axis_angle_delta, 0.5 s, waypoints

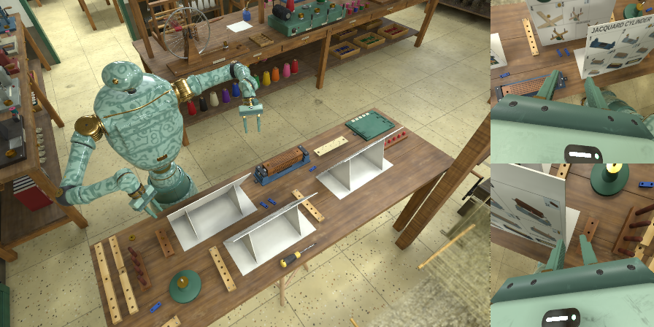R 503 -166 224, 38 21 -90, 46 -89 -1, 29. L 460 395 363, 50 -28 -82, -50 -86 -1, 50. Base. Camera 1316 -189 1279, -57 35 -74, 58 81 -6

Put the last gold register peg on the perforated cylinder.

right position: -1.1 -3.7 -15.4; rotation: 0.08 -0.65 -0.76 2.7
left position: 0.0 0.0 0.0
base: 0.0 0.0 0.0
